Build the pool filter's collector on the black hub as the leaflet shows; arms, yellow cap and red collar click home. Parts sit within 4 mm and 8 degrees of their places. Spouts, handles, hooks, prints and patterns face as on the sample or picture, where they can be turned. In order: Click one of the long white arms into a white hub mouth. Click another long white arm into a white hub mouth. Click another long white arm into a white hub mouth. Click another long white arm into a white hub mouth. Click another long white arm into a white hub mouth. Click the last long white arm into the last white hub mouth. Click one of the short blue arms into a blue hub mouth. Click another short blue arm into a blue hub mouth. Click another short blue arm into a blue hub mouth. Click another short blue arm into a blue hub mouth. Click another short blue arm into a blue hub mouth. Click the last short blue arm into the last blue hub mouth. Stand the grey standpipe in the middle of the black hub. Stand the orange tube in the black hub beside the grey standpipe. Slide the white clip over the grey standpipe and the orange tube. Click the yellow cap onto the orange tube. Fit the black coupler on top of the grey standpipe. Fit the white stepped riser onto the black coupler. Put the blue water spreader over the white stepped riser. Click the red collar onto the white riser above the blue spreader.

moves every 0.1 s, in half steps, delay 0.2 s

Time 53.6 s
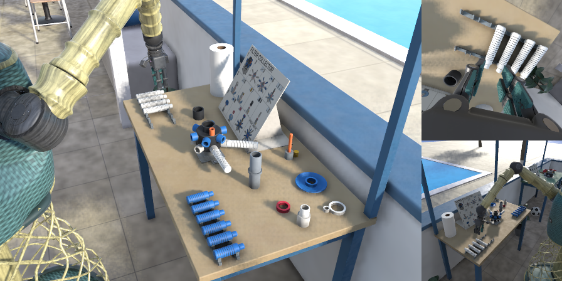C535 R439706661503600504459498591037e445571566

R490496495494504502500
hold
hold
hold
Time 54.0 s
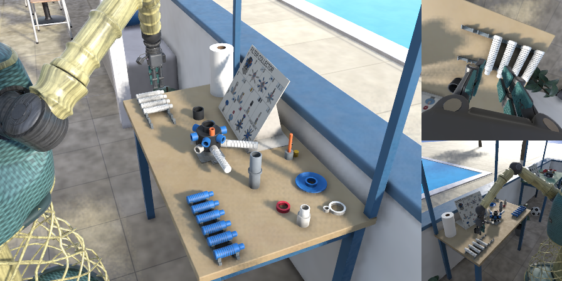C535 R437705660501600499463501593037e446571566

hold
R497506500
R499516498
R500530500
R500542500500502500500
R500544500
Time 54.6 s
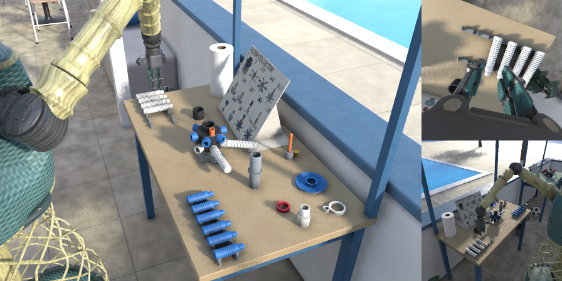C535 R437707660501600499463501593037e445573568

R500536500501500502500
R500526500
R500516500
R500506500
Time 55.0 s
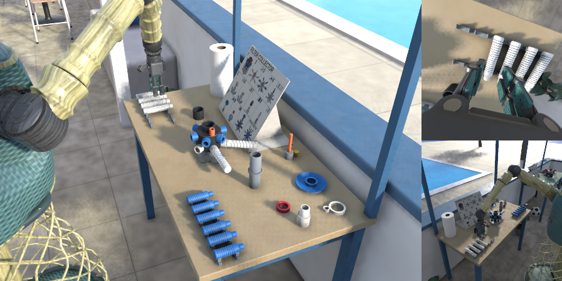C535 R436716660500600499463501593037e446578571

hold
hold
hold
hold
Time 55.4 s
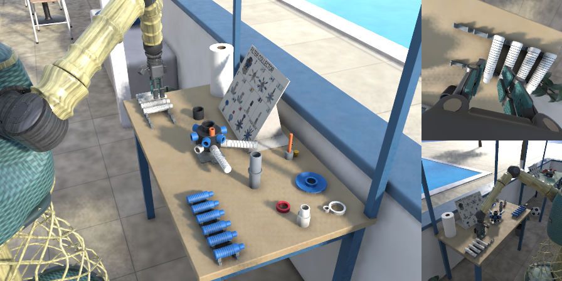C535 R437717660500600499463501593037e446578571

R500508500
R500518500e505514506
R500536500e505524512
R500552500e500532518
R500560500e499538523
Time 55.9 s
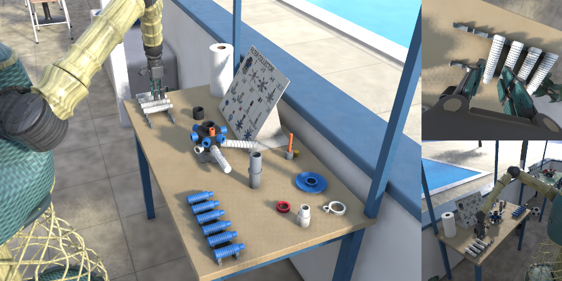C535 R437720660500600499463501593037e446581572

R498558501e500538521
R499552498e499534517
R499542498e499528514
R500526500e498518510
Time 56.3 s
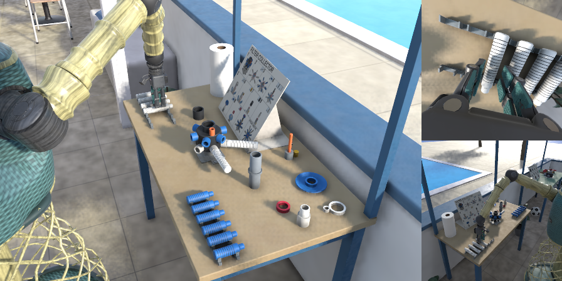C535 R437733660500600499463501593037e446589577

R500516500e498512507
R500508500e500506503
Re500500500
hold
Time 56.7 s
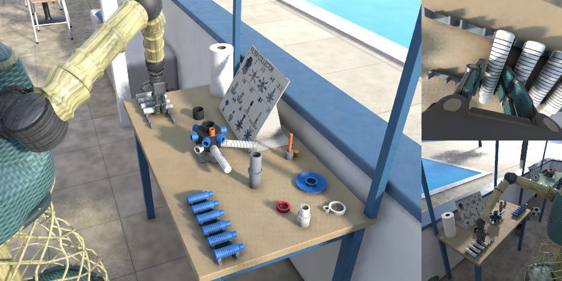C535 R437738660500600499463501593037e446592578

R499498498499500498463
hold
R500500500500500500500
hold
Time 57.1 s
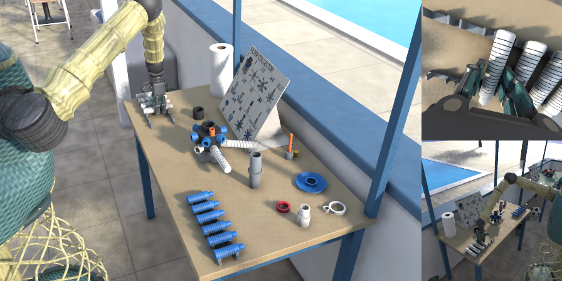C535 R437738660500600498463502593031e445592578

hold
hold
R500490500
R500476500
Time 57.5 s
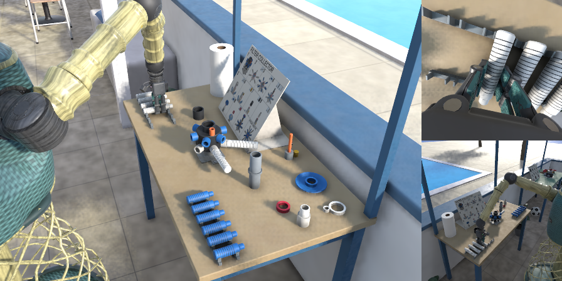C535 R437738660500600499463501593027e446592578

R502456499500498500500
R503446495500492500500e514468477
R515454490498480501500
R527472482498466504500
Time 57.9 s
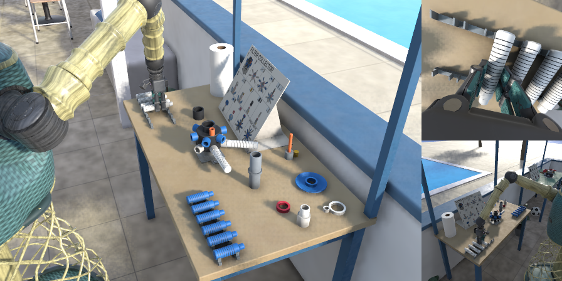C535 R437732660500600499462501592027e447586575

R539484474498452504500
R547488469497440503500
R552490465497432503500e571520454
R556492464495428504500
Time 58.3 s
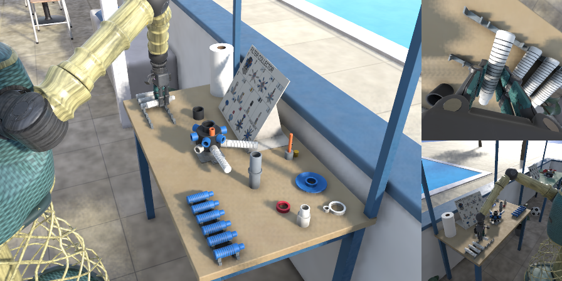C535 R444726655499600498437501577027e458586567

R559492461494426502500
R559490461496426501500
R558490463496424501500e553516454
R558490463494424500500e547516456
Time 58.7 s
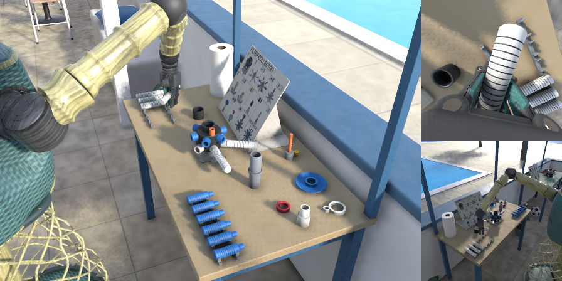C535 R456724647498600493405501533009e471590557

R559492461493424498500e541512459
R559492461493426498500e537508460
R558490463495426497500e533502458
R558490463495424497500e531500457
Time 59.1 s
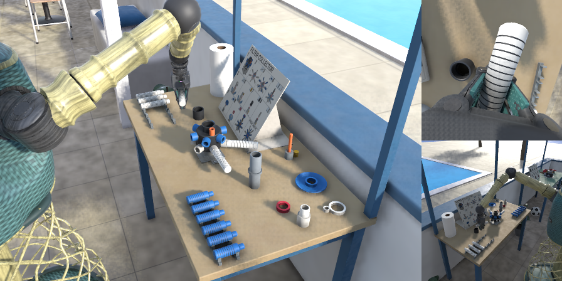C535 R467722640502599490401500483008e479592549

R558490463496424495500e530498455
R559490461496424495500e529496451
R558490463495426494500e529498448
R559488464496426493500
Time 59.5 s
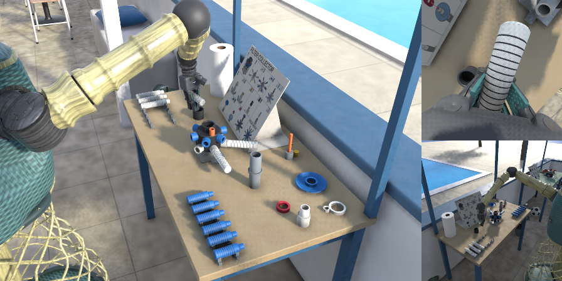C535 R482720630511599490431500428007e488593537

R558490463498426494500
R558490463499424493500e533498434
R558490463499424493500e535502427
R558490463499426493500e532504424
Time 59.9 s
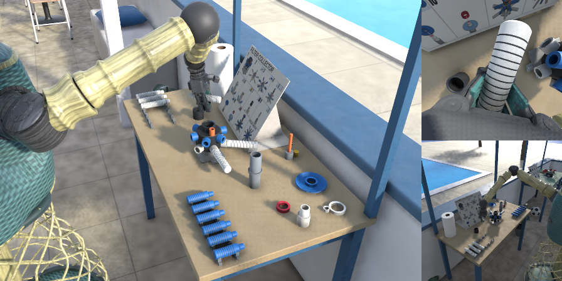C535 R495718622519598496481500402006e495592523

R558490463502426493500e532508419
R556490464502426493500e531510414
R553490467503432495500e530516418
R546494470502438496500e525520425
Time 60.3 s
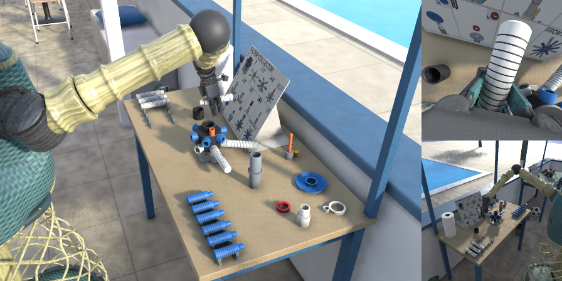C535 R508716614522597508537500407006e501594506

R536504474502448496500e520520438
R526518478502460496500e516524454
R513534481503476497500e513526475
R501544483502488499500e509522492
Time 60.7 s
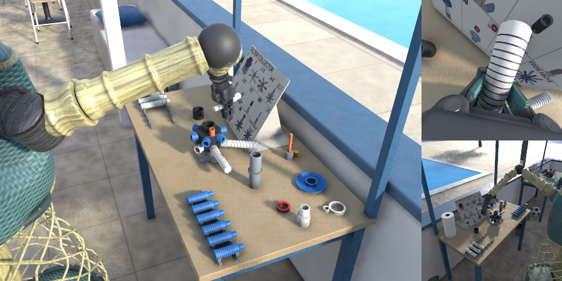C535 R517717607519596519572499431006e506598493

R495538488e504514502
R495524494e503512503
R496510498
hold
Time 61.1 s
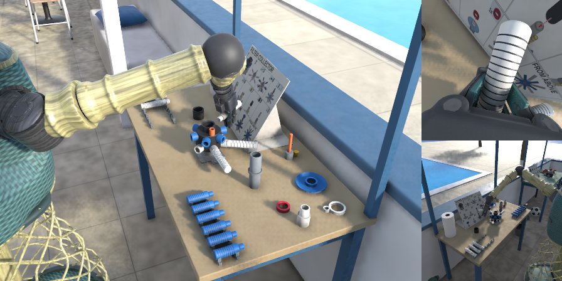C535 R518725604518596521578499438006e507602492

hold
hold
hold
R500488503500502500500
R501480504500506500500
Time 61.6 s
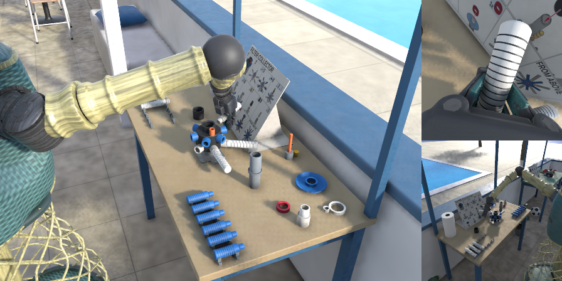C535 R518726604518596521578499437006e507602492

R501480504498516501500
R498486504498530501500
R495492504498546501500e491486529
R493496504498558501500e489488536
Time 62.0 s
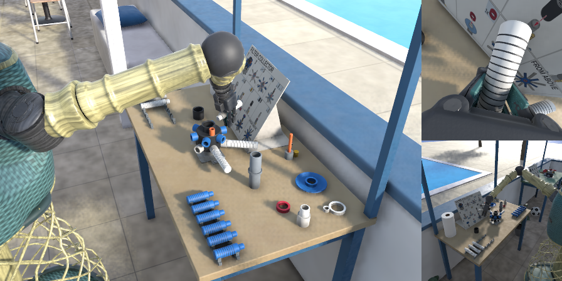C535 R518722605519596518569500428006e506600494

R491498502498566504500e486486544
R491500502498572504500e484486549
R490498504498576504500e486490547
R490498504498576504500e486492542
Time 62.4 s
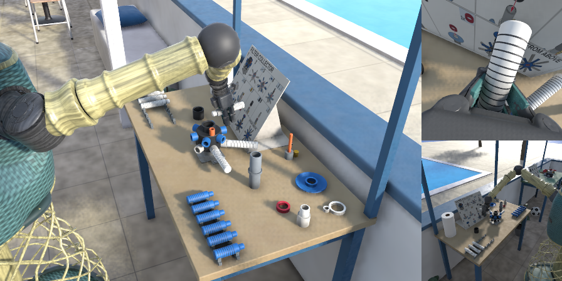C535 R517722605523597508535500406006e504598500

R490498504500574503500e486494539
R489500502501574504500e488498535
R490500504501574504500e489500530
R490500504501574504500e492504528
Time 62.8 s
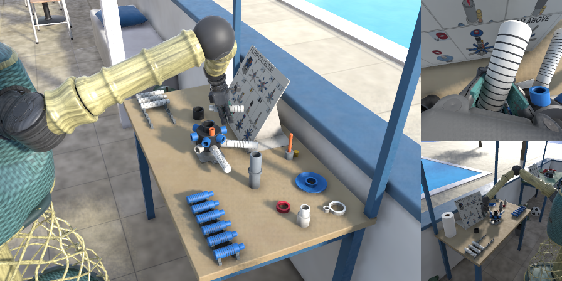C535 R515722606522597495478500402006e501596509

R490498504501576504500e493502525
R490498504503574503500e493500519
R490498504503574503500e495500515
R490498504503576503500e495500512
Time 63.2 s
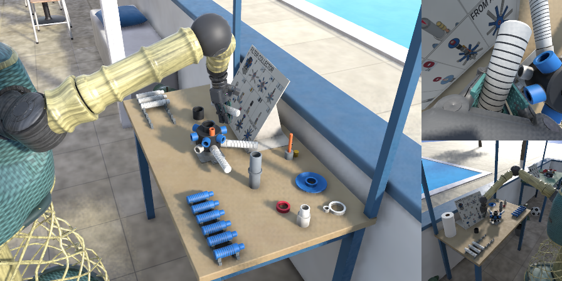C535 R513722607514598486429500430006e500596515

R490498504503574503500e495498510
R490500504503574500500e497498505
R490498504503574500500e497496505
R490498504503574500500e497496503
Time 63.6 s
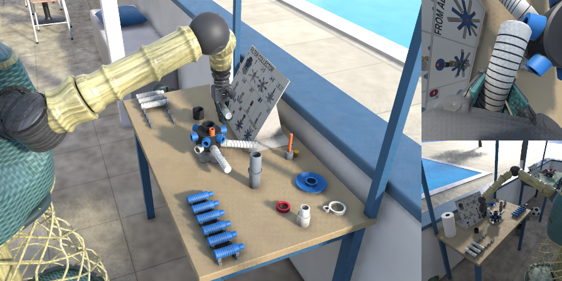C535 R511722608503599483401500486006e498596519

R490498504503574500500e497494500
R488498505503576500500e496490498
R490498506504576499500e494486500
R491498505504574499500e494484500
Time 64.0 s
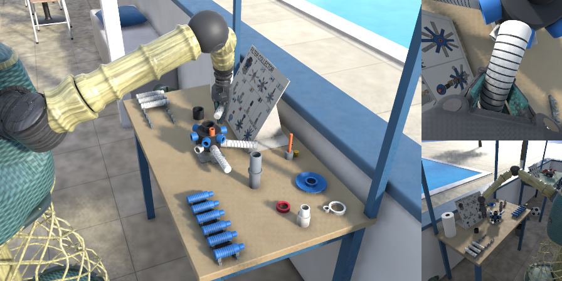C535 R508722609494599486409501542006e497594519

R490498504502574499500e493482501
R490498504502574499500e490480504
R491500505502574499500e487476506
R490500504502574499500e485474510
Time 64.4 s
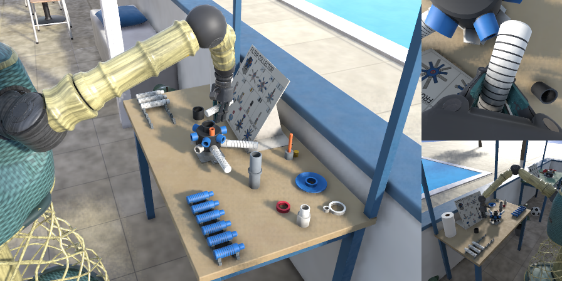C535 R507722610490599493446501584006e496590520

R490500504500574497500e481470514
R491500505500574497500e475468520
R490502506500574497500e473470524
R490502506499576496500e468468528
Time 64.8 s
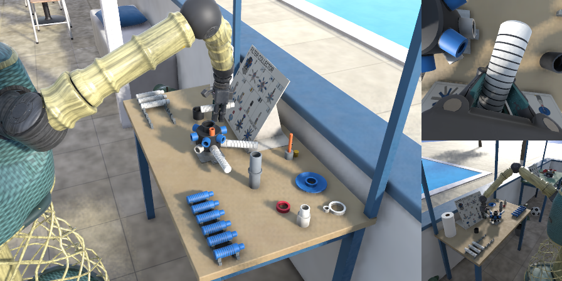C535 R505723610490600499499501600006e491584523

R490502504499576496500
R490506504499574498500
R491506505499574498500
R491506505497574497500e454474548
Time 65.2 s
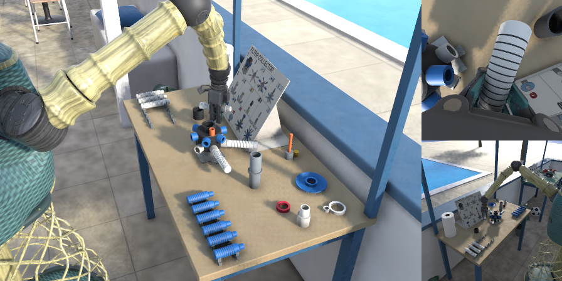C535 R503724611494600503553501585006e484577530

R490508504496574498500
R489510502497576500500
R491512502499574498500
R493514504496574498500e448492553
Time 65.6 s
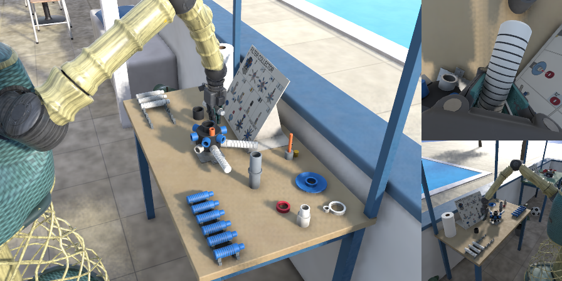C535 R501726612497600503591501542006e473573541

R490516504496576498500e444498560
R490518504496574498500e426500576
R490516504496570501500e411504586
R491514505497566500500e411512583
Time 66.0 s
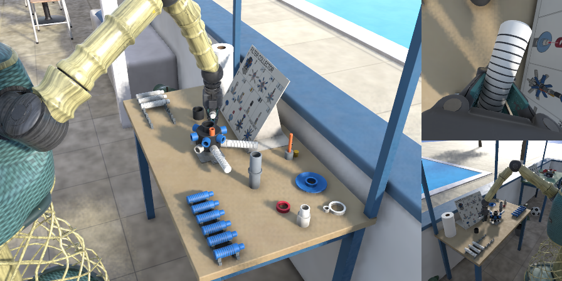C535 R499730613500600501599500487006e461572555

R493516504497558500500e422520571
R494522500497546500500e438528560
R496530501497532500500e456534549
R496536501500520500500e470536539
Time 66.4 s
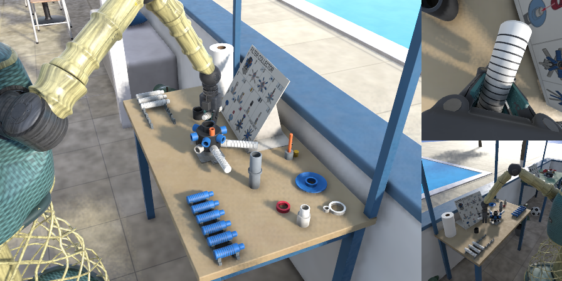C535 R498733613500600499584499446006e444576570

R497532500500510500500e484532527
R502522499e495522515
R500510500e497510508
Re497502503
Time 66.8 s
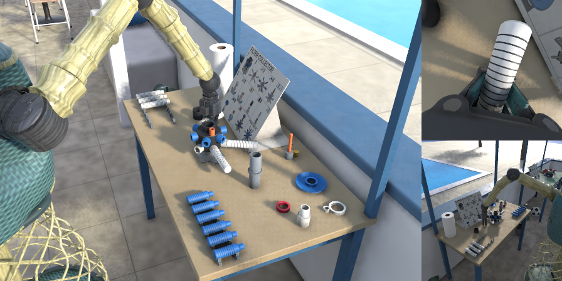C535 R498740614500600498579499438006e440583577

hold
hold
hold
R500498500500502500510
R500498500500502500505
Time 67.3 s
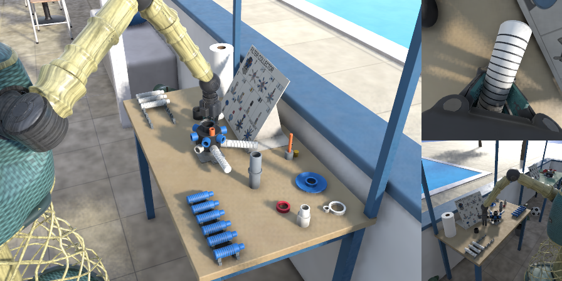C535 R497741614500600498579499438006e440583577

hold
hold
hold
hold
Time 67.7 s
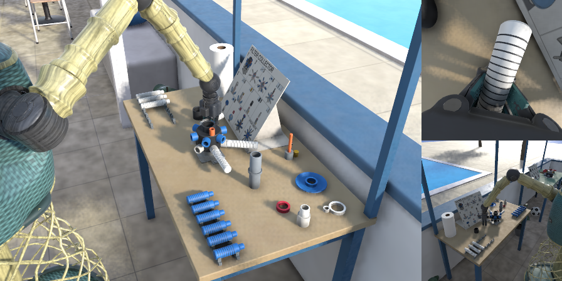C535 R497741614500600498578499438009e440583577

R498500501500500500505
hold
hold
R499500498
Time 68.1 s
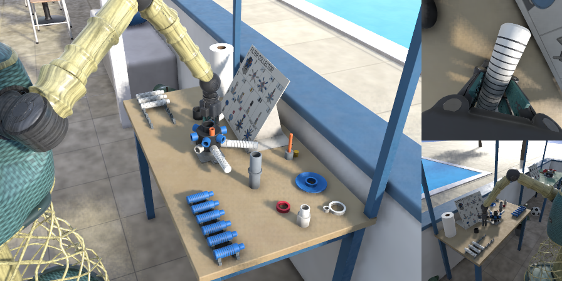C535 R497740614500600499578499438019e440583577

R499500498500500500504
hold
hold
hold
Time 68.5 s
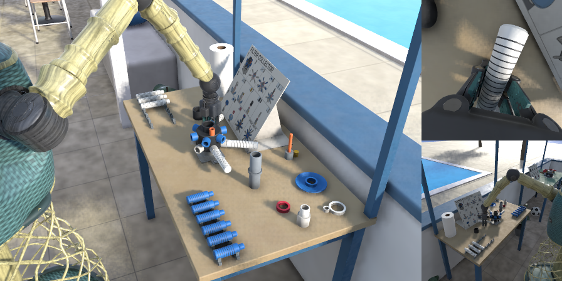C535 R497740614500600499578499438023e440583577

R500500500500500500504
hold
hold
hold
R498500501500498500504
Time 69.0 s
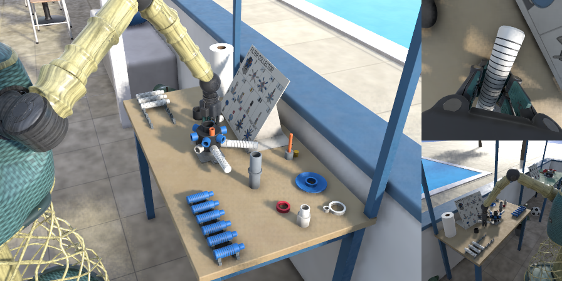C535 R497740614500600499578499438027e440583577

hold
R500500500500500500500
R500500500
hold
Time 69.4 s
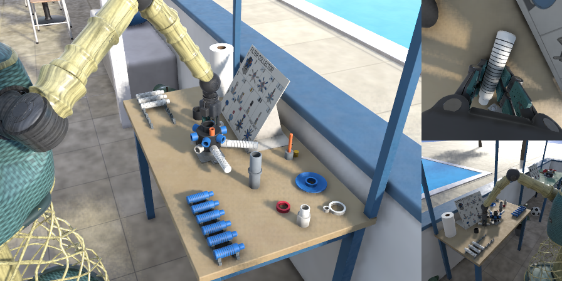C535 R497740614500600499579499438031e440583577

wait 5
R500502500
hold
hold
R500502500500500500490
R500502500500500500490
R500502500500500500490
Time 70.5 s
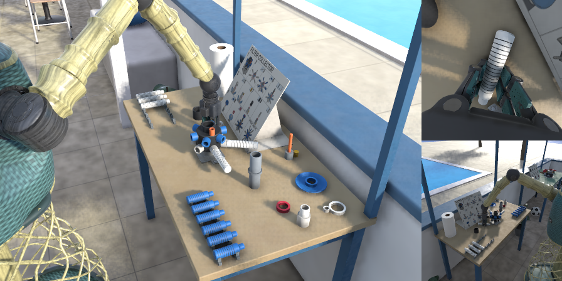C535 R497740614500600499578499438031e440583577

R500502500500500500490
R500502500500500500490
R500502500500500500490
hold
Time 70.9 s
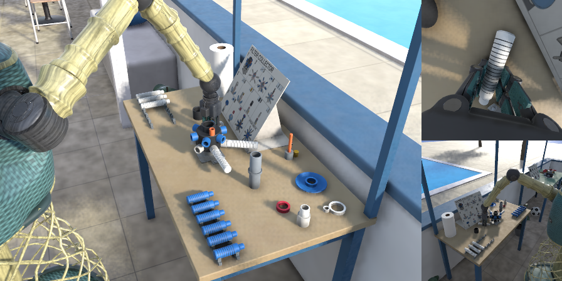C535 R498740614500600499579499438027e440583577

hold
R500494500502500499510
R503482500503500497500e483488502
R504462502505500496500e473474500
R506448500508500493500e481460487
R516444497511500491500
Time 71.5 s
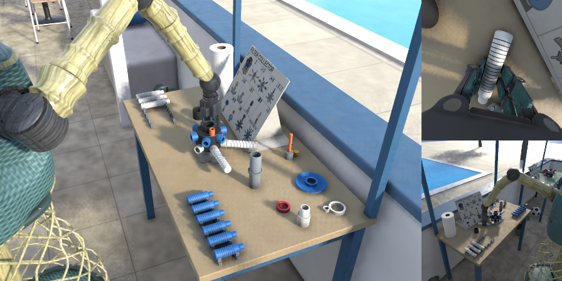C535 R498738614501600500579499438037e437580577

R527448495513500491463
R540462489515500490500
R549480486516500488500
R552492481514500488500
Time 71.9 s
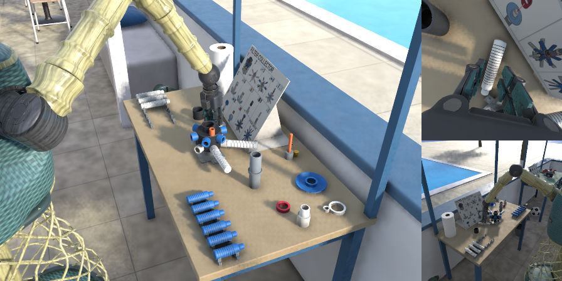C535 R503727613508599509578500438031e439570569

R554496477514502488500
R543498473510500494500
R530500471507500496500
R519502476
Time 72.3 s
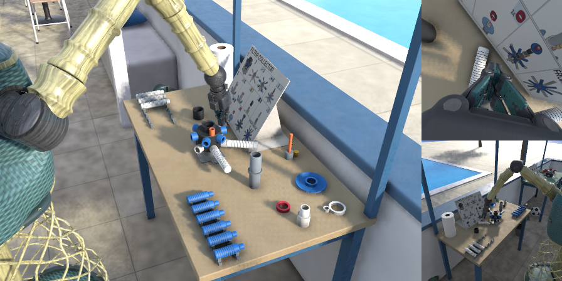C535 R514725609516597519578500438000e452567559

R510502484
hold
hold
hold
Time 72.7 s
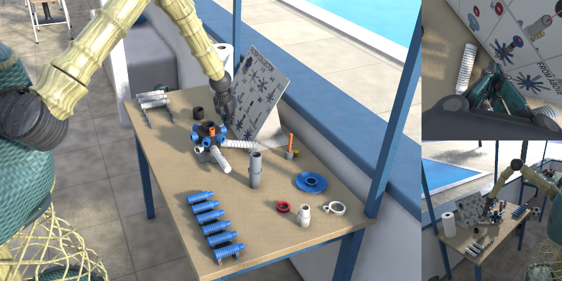C535 R517725604517596521578500438000e456567555

R500500500
hold
hold
R496496501497500500540
R490492504494500502540
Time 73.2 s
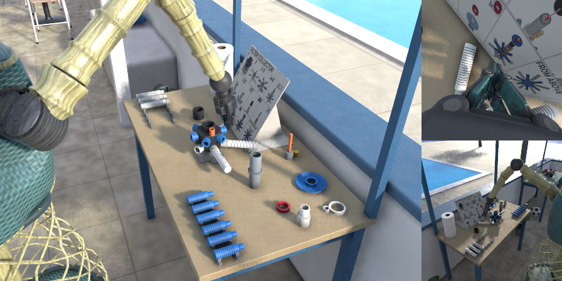C535 R518725604517596521578500438000e456567554

R478488508492500507540
R471484512489500509528
R461478516484500512500
R455474518481500514500
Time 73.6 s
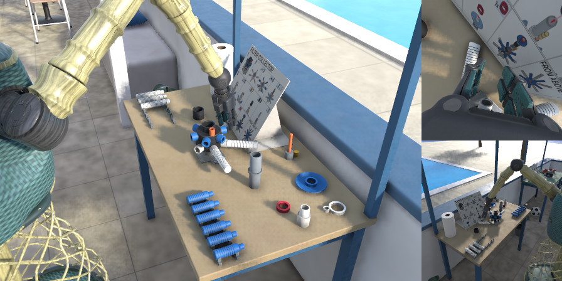C535 R514724605514598517578500438043e451566558

R456478520481500514500e442510543
R465486515484500512500e460512533
R475504508488500511500
R483518507492500507500
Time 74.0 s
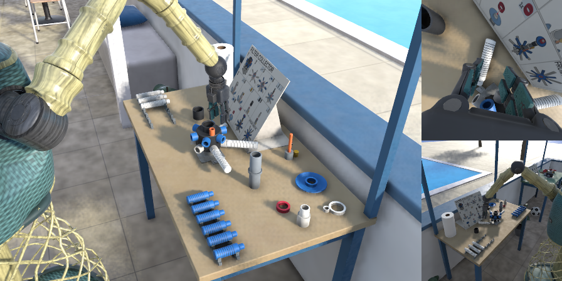C535 R505719609503600502578499438045e435568570

R490522504495500504500
R496516501
R500506500
hold
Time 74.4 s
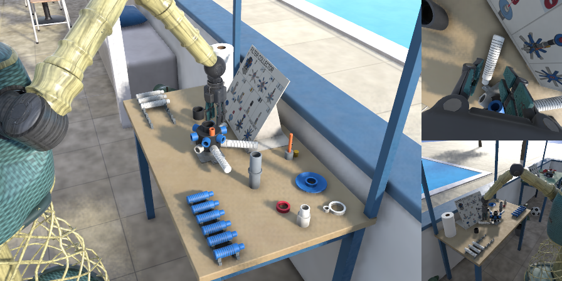C535 R503722610499600499578499438045e435572573

hold
hold
hold
R497510500
R497524500
